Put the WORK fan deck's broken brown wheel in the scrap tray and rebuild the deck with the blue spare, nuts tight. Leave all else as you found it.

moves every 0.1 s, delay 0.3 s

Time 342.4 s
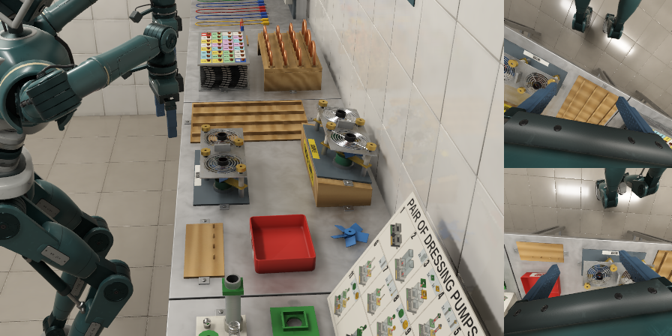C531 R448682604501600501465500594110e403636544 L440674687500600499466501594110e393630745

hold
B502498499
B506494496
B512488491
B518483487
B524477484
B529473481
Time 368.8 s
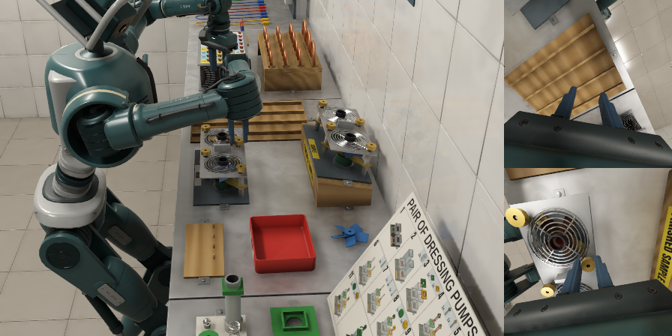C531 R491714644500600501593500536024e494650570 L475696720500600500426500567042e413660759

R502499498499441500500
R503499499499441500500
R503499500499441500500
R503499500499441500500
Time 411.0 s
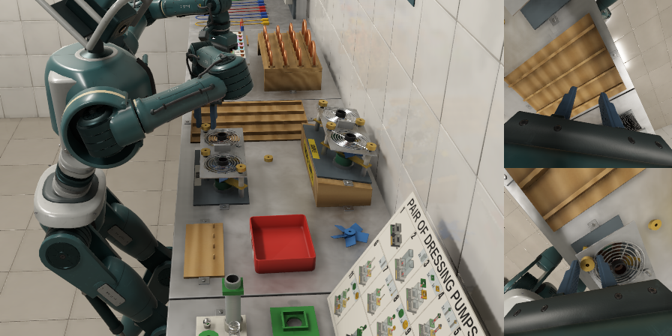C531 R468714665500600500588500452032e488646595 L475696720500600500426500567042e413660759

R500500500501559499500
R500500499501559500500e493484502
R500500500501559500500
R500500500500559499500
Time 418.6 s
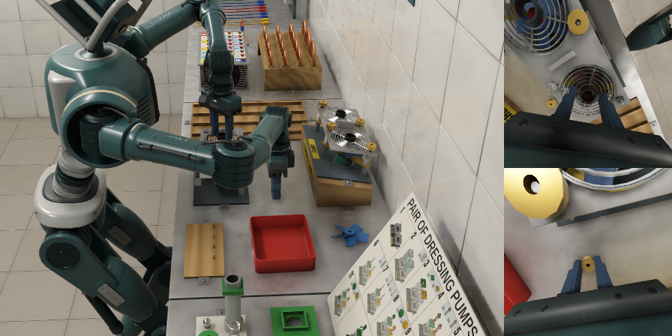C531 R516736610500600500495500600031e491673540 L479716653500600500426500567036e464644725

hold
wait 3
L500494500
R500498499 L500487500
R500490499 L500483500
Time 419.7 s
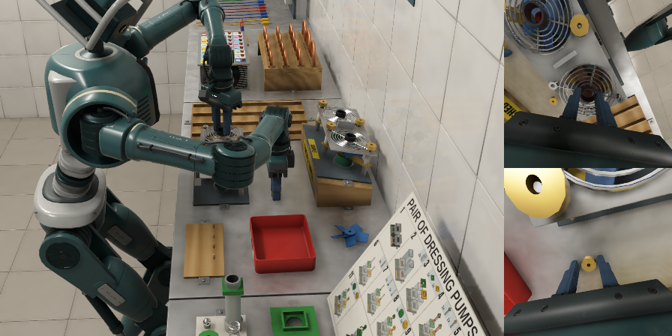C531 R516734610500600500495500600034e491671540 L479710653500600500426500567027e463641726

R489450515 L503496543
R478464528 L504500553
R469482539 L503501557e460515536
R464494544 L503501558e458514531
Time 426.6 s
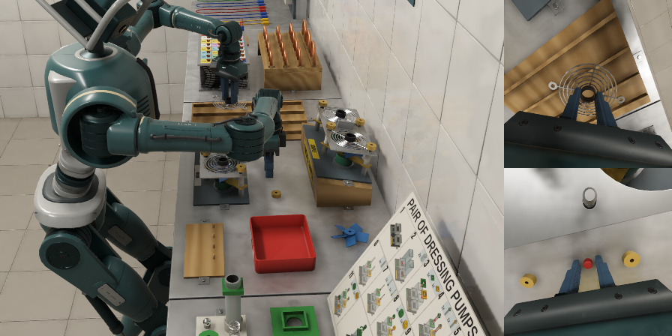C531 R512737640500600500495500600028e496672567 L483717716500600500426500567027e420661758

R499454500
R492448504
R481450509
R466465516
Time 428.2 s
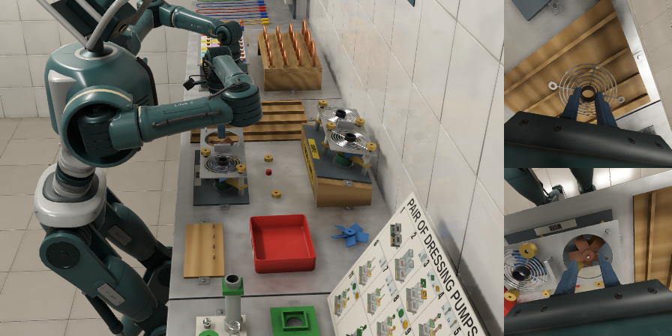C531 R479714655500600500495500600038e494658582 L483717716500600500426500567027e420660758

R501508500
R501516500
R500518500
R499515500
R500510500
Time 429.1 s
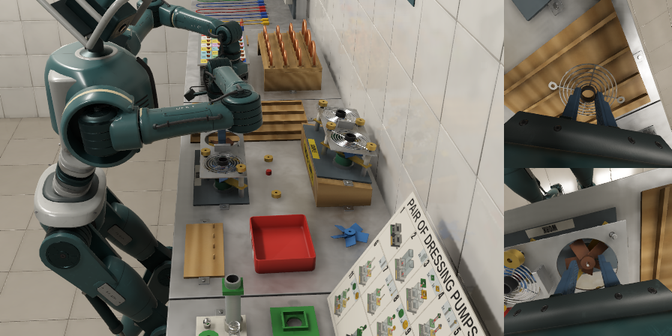C531 R479722655500600500495500600038e495662582 L483717716500600500426500567027e420660758

R500501500500500500500
hold
hold
hold
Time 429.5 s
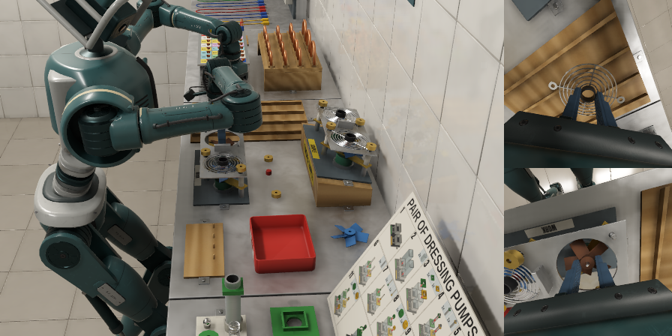C531 R479722655500600500495500600025e495662582 L483717716500600500426500567027e420660758

R500492500
R500483500
R500477500
R500474500
R501469498
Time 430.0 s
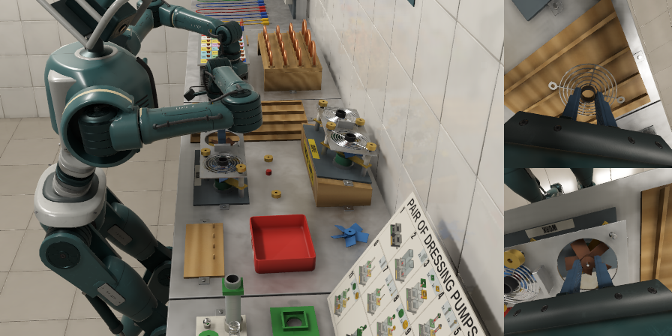C531 R479719655500600500495500600024e494660582 L483717716500600500426500567027e420660758

R503466493
R508475478
R513488463
R518496452
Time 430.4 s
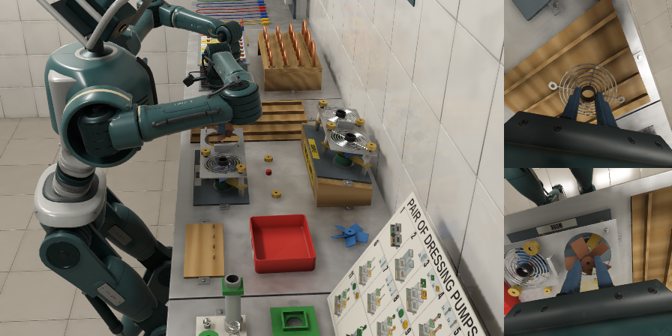C531 R480705653500600500495500600024e494654580 L483717716500600500426500567027e420660758

R520499445
R520500443
R520500443e487502443
R520500443499500501500
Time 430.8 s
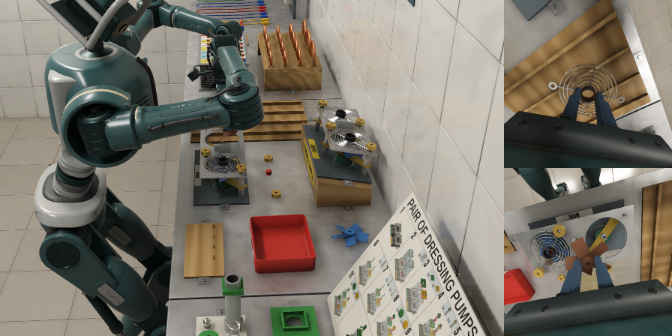C531 R487702634500600501494499600024e494654559 L483717716500600500426500567027e420660758

R520500443
R520500443
R521500443
R521500443
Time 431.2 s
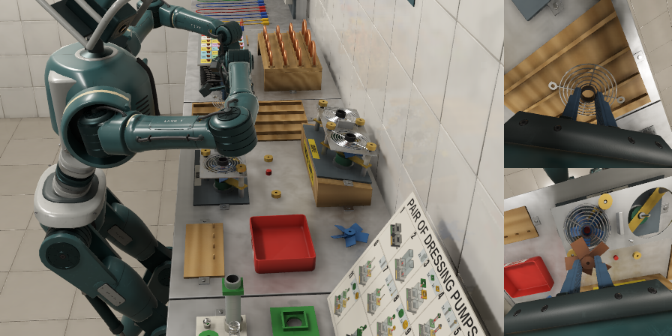C531 R495702611500600501494499600024e487656535 L483717716500600500426500567027e420661758

R520500444
R520500444
R521501444e472504473
R519510447e475504479
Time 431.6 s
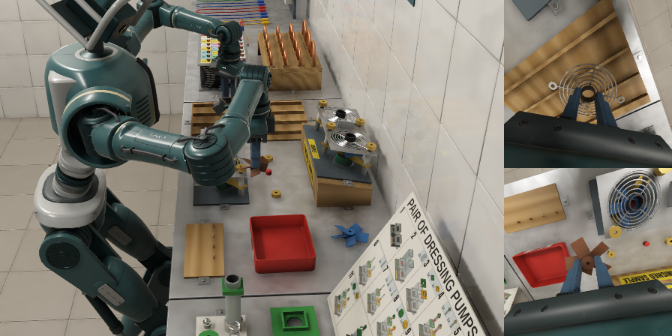C531 R506702583500600501494499600024e475660516 L483717716500600500426500567027e420661758

R517519453 Le499496500
R512527468500500501500
R506529484
R502523495
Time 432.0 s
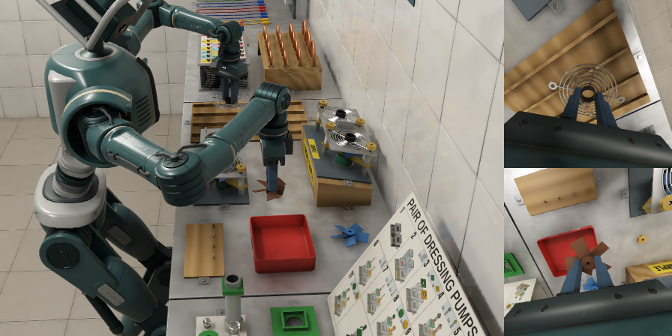C531 R513705562500600501495499600024e464663506 L483717716500600500426500567027e420660757

R500514499
R500508500
hold
R500501501
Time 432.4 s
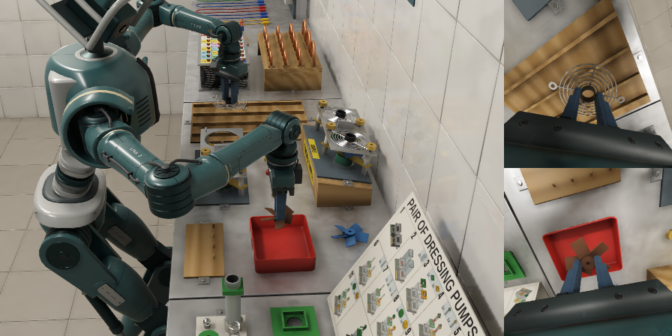C531 R516715556500600500495500600024e462666504 L483717716500600500426500567027e420659757

hold
R500500500
hold
R500501500
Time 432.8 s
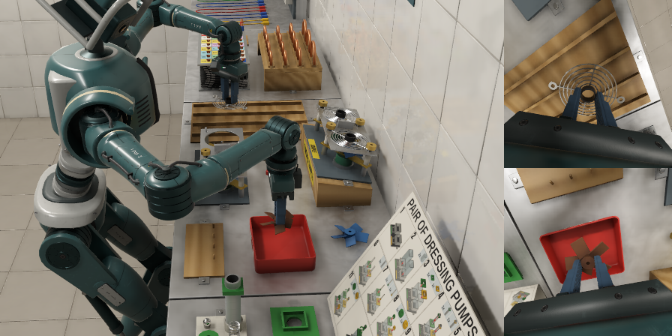C531 R516717556500600500495500600024e462666504 L483717716500600500426500567027e420659757

R500509500
R500518500
R500525500
R500527500
R500522500
R500514500500500499500
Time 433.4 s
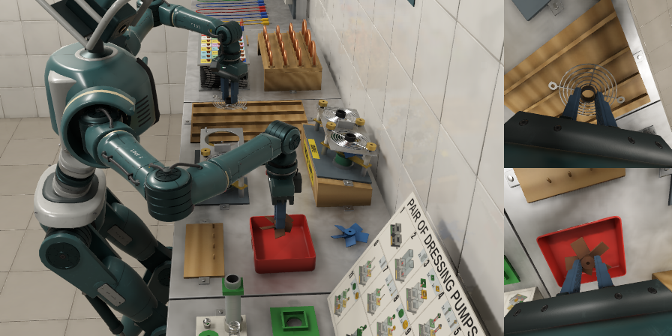C531 R516724556500600500495500600024e462669504 L483717716500600500426500567027e420659757

R500510500
R499508500
R500505500
R500503500
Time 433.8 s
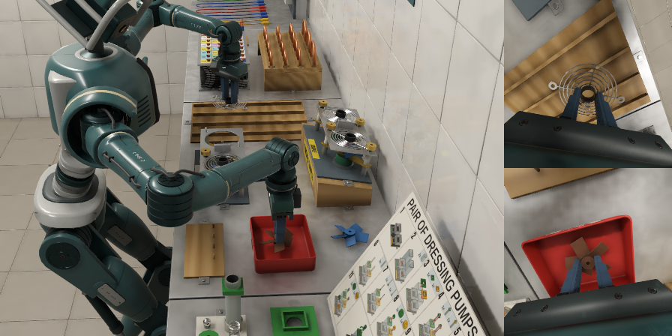C531 R516731556500600500495500600024e462671504 L483717716500600500426500567027e420659757

hold
hold
R500503500500500500513
hold
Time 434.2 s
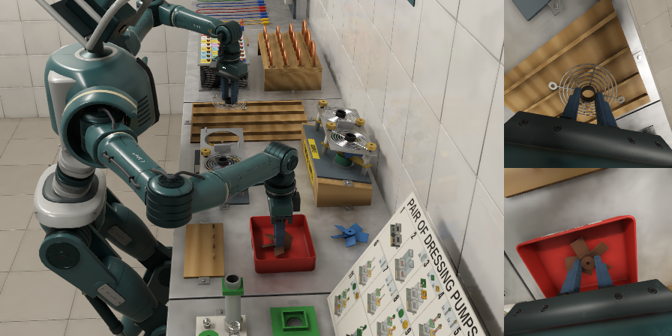C531 R516732556501600500495500600024e462671504 L483717716500600500426500567027e420659757

hold
hold
R500498501
R500489500
R501476500500502500500
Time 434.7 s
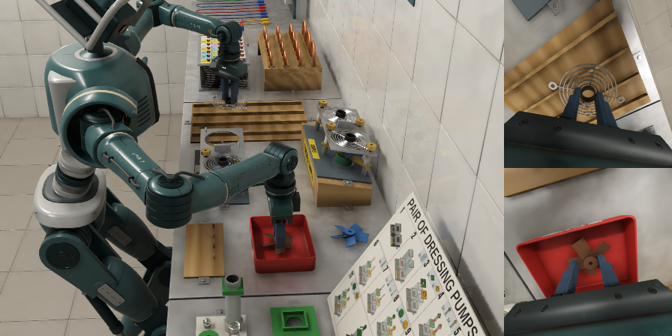C531 R516732555501600500495500600037e462671504 L483717716500600500426500567027e420659757

R501463500500504500500
R510462503499504500500
R526471506499505500500
R541483509500506501500e530491524
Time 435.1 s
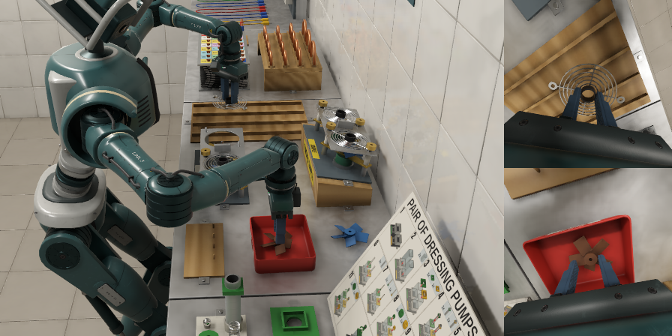C531 R516723556501600500498500600037e462669504 L483717716500600500426500567027e420659757

R550493512500506500500
R554498513500505500500
R556501513500505500500
R551507512499506499500
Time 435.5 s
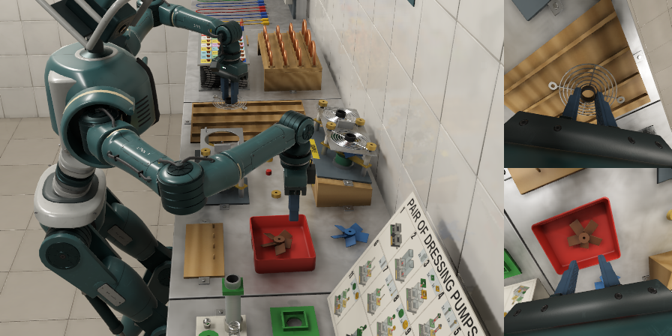C531 R532714560500600500506500600037e474665514 L483717716500600500426500567027e420659757

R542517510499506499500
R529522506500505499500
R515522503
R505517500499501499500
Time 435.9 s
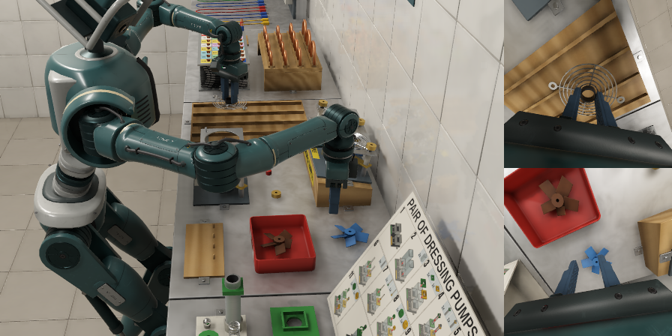C531 R552716565499600500514500599037e487666532 L483717716500600500426500567027e420659757

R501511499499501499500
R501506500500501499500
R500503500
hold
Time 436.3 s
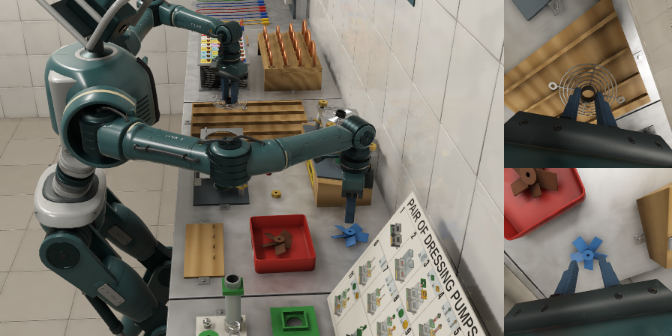C531 R557724566500600500517500598037e489669536 L483717716500600500426500567027e420659757

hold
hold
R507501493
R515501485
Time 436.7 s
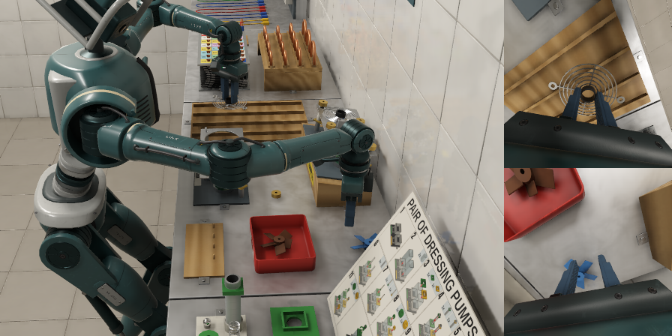C531 R557725566500600500518500598037e489670536 L483717716500600500426500567027e420659757

R520501480
R522501480
R517500485500500500500
R510500490
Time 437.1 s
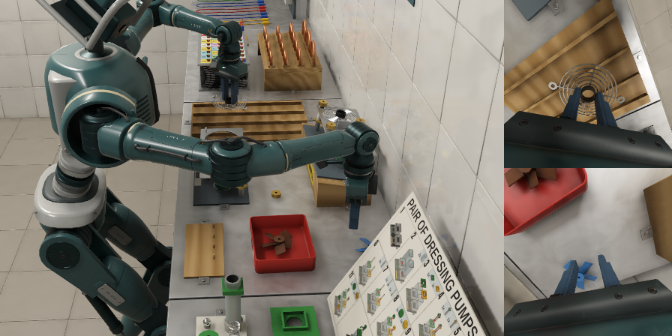C531 R563726560500600500518500598037e491670540 L483717716500600500426500567027e420659757

R505500494
R503500497
hold
hold
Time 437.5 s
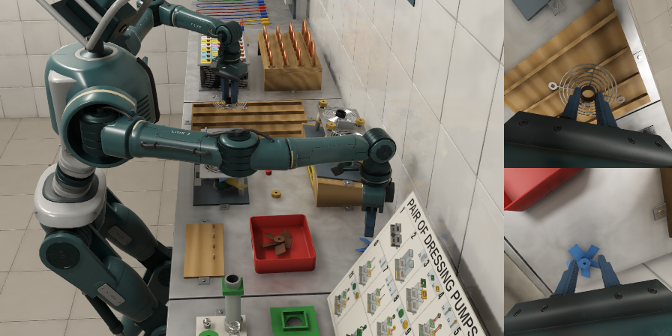C531 R568726555500600500518500598037e493670549 L483717716500600500426500567027e420659757

hold
hold
R503505497499501497500
R506511494499502495500
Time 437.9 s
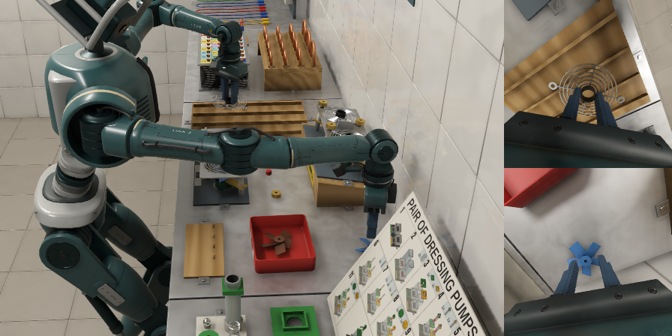C531 R568726555500600500518500598037e494670549 L483717716500600500426500567027e420659757

R506516493499502496500
R505517495500501497500
R502513498500500498500
R500508499
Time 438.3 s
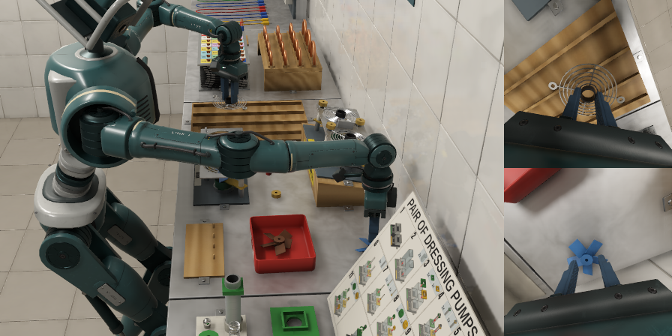C531 R570730553505600499520500598037e493672547 L483717716500600500426500567027e420659757

hold
hold
hold
R500500501500500500462
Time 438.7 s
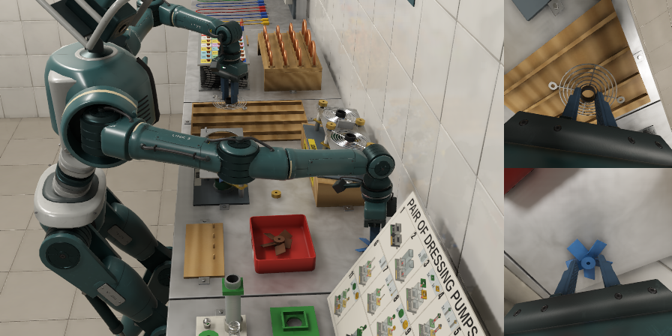C531 R571734552507600499521500598037e493674547 L483717716500600500426500567027e420659757

hold
hold
hold
hold
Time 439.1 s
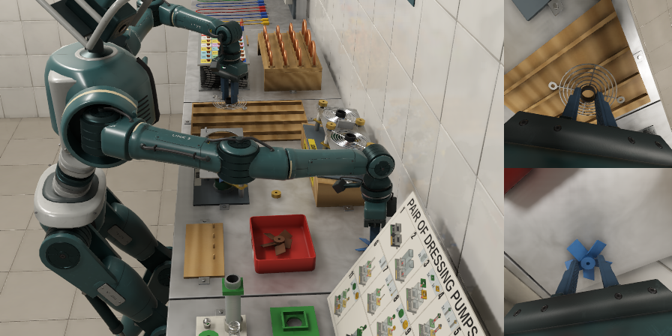C531 R571734553507600499521500598026e493674547 L483717716500600500426500567027e420659757

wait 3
R500490499
R500478499
R500463500500499500500
R499453501500498500500
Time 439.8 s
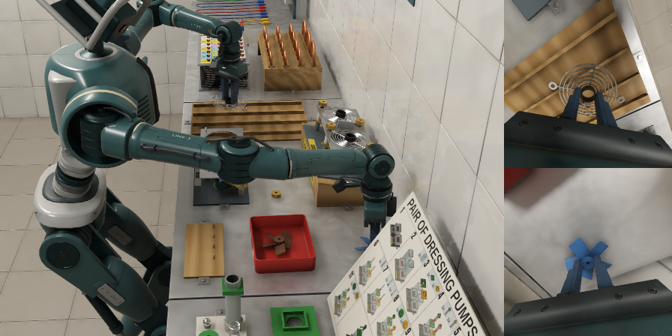C531 R571734553507600499521500598023e493673546 L483717716500600500426500567027e420659757

R494446504500497500500
R486447508
R476462515500498500500
R468480521500497500500
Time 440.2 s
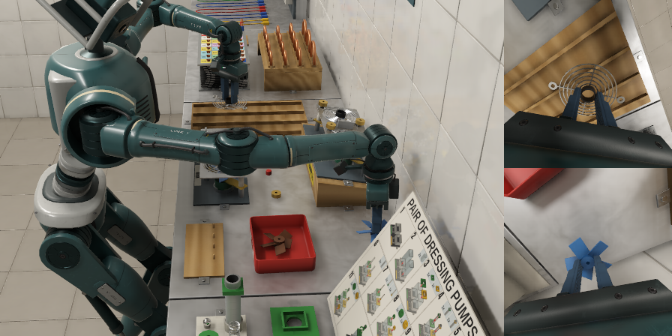C531 R571716553507600499518500598023e492664544 L483717716500600500426500567027e420659757

R462491525500497501500
R456496530500498501500
R451500534501498501500e485498477
R450501535501498501500
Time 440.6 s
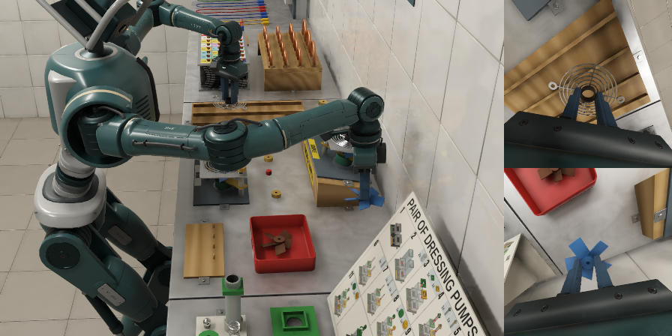C531 R557701562508600499514500599023e486659531 L483717716500600500426500567027e420659757

R451501537501497501500
R453502539
R456502542500498500500
R459501546500497500500
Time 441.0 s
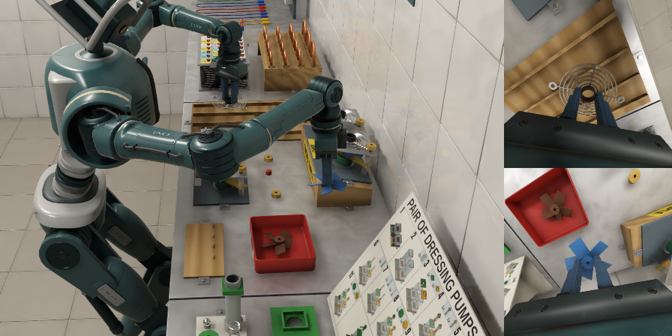C531 R535701577508600499510500600023e481658524 L483717716500600500426500567027e420659757

R463500549501497501500
R466501550501497501500
R467501551
R467500552501498500500e516492537
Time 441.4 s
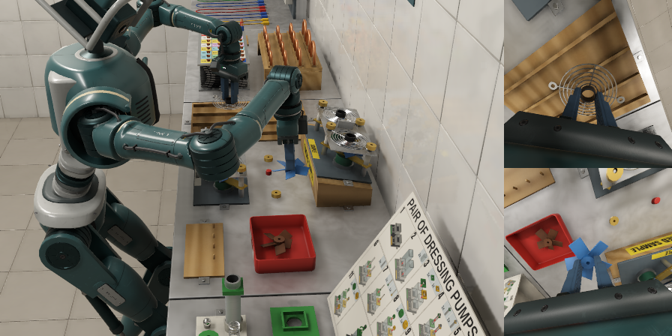C531 R517701596508600499506500600023e484658529 L483717716500600500426500567027e420659757

R468500552501497500500e515492542
R468500551500497500500e513492544
R468500551500497500500
R469500551501497500500
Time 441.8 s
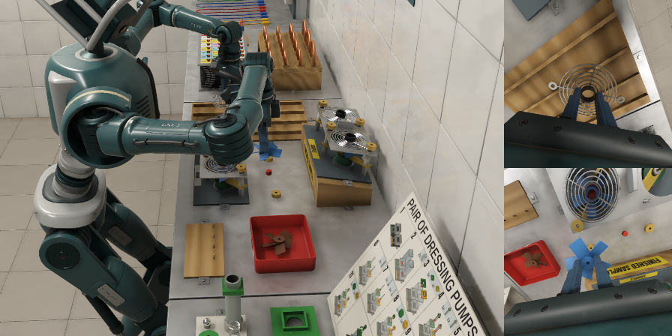C531 R504701616507600500503500600023e491655545 L483717716500600500426500567027e420659757

R469500550501498500500
R471500547501498500500
R475505540500498500500
R482514529500498500500
